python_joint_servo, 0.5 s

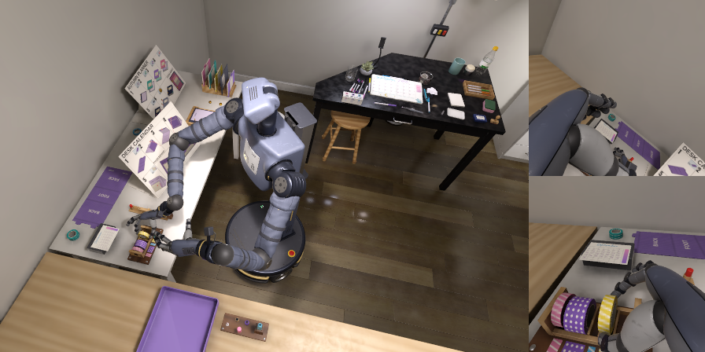R joints 59 20 -87 86 5 -74 140, 651 -42 834, 50 37 -78, 67 -74 8, 77, tips 15 14 124, 21 76 126, 5 137 114, -16 131 108, -35 115 94. L joints 36 23 13 114 75 -86 55, 531 188 1184, 2 -95 -31, -100 -1 -4, 96, tips 15 12 123, 21 -106 124, 4 -106 125, -13 -107 122, -28 -104 102. Torso joints 692. Base. Camera 547 785 2264, -31 -49 -81, -87 49 4
right.servo_j([1.033, 0.354, -1.524, 1.500, 0.093, -1.297, 2.449])
right.gripper.move(0.077)
right.move_thumb(0.015, 0.014, 0.124)
right.move_index(0.021, 0.076, 0.126)
right.move_middle(0.005, 0.137, 0.114)
right.move_ring(-0.016, 0.131, 0.108)
right.move_little(-0.035, 0.115, 0.094)
left.servo_j([0.628, 0.407, 0.218, 1.982, 1.314, -1.500, 0.966])
left.gripper.move(0.096)
left.move_thumb(0.015, 0.012, 0.123)
left.move_index(0.021, -0.106, 0.124)
left.move_middle(0.004, -0.106, 0.125)
left.move_ring(-0.013, -0.107, 0.122)
left.move_little(-0.028, -0.104, 0.102)
torso.move(0.692)
base.move(0.000, 0.000, 0.000)

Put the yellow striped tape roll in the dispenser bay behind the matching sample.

right.servo_j([1.025, 0.350, -1.526, 1.488, 0.084, -1.287, 2.454])
right.gripper.move(0.062)
right.move_thumb(0.015, 0.017, 0.124)
right.move_index(0.021, 0.072, 0.125)
right.move_little(-0.036, 0.117, 0.093)
